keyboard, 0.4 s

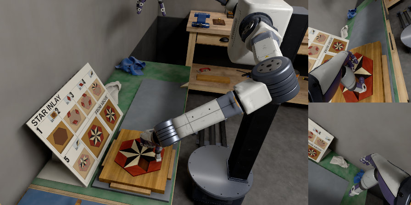R -3 268 1089, 0 100 0, -98 0 19, 96, tips 15 -12 123, 21 106 124, 4 106 125, -13 107 122, -28 104 102. L 23 657 601, -8 100 -1, 33 1 -94, 30, tips 15 -15 107, 16 -78 108, 7 -44 65, -10 -43 57, -22 -41 52. Camera 711, 2 58 82, 100 -4 0

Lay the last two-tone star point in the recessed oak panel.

L> d28 r10 w83 e1 l1 middle -1 0 5 ring 0 2 4 little 0 1 4
